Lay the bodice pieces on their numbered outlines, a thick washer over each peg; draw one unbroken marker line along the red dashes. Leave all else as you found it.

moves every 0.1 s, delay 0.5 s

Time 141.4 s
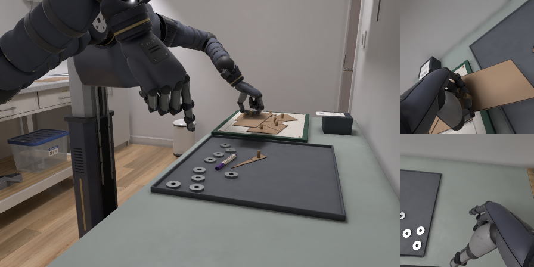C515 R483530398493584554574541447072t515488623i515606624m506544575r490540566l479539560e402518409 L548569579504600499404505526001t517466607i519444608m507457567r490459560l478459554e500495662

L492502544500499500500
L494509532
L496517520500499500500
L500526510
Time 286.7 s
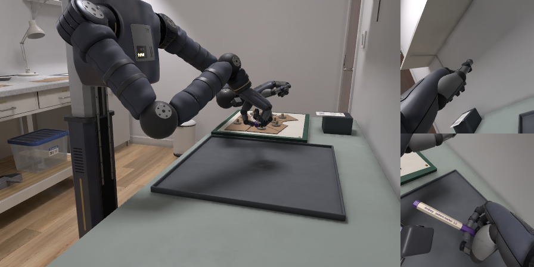C515 R548565518493599509600507496002t517534606i519557607m506544564r490541557l478541551e476546459 L578552555586550499450586500000t564404579i522441589m505440593r488444588l470449576e518530634

R512496509502496499500e511482502
R505498503
R501500500
hold
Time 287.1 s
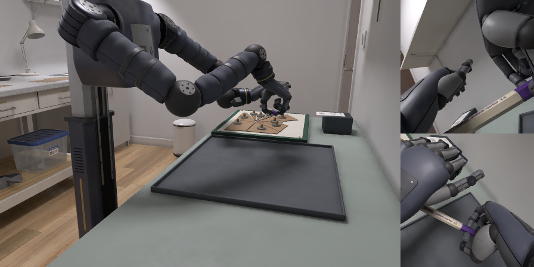C515 R564559532489599512598508517002t517534606i519557607m506545563r490543556l478542551e490532467 L578552555586550499450586500000t564404579i522441589m505440593r488444588l470449576e518530634

hold
hold
L497504500497499499500
L495508499495498498500
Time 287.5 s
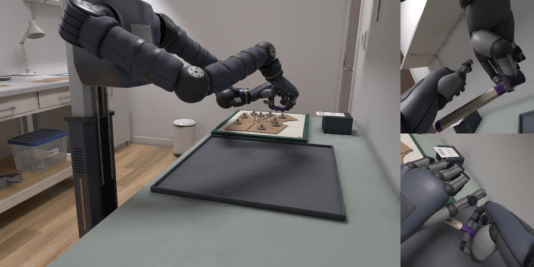C515 R567558535490599513597507521002t517534606i519557607m506545563r490543556l478542550e492527468 L578552555586550499450586500000t564404579i522441589m505440593r488444588l470449576e518530634

L494514498493497498500
L493518497493496498500
L493518495496497499500
L495517493
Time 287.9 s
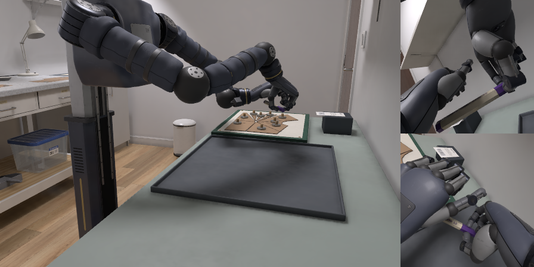C515 R567558535490599513598507521002t517534606i519557607m506545563r490543556l478542550e492528467 L577553555587550498450587498000t564404579i522441589m505440593r488444588l470449576e518531634

L496514494
L497509496
L499504498
hold
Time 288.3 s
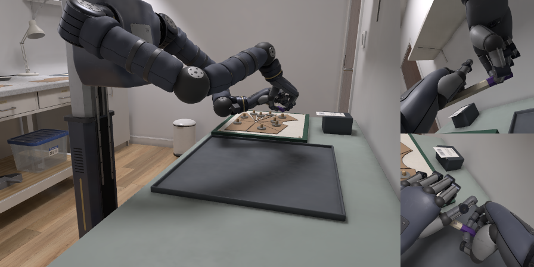C515 R567558535490599513598507521002t517534606i519557607m506545563r490543556l478542550e492528467 L575560553588548498453587488000t564404579i522441589m505440593r488444588l470449576e516537629

hold
Li500504491m500505490r500504491l501503492
Li500506490m500506489r500506489l501504491
Rt502509495 Li500506490m500507488r500506489l500504491
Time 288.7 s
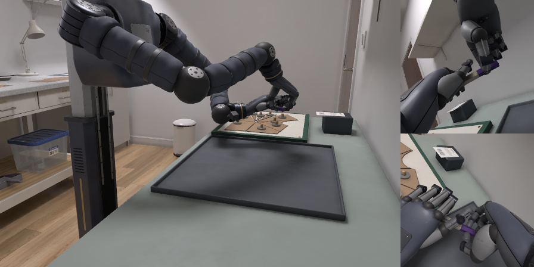C515 R567558534490599513598507521002t517534606i519557607m506545563r490543556l478542550e492528467 L574564552588548498453587488000t564404579i522441589m505440593r488444588l470449576e515540627

Li500506489m500507488r500506488l500504491
Li500502497m500506488r500505488l500503491
Lm500499500r501500500l500500501
Li500500499m500499500r500499500l500500501
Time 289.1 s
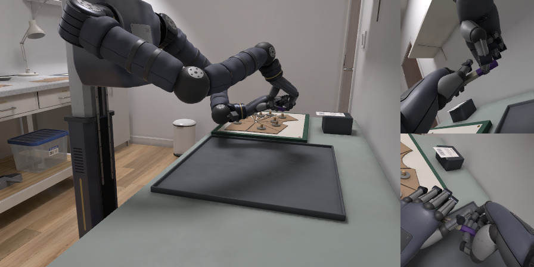C515 R567558534490599513598507521002t517534606i519557607m506545563r490543556l478542550e492528467 L574564551588548498452587488000t564404579i522445581m505444585r488448580l471452569e515540627

Li500500499m500500499r500500499l500499500
Li500500498m500500498r499500499l500500499
Li500500498m500500498r500500499
Lm500500498r500500499l500500499
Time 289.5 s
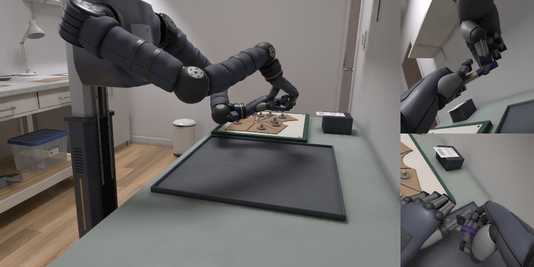C515 R567559535490599513598507521002t517534606i519557607m506545563r490543556l478542550e492528467 L574564551588548498452587488000t564404579i522449576m505450575r488453570l471455562e515540627

Li500501497m500500497r500500497
Lm500500497
Lm500500497r500500498l500500499
Li500501497m500500497r500500498
Lr500500498l500500499
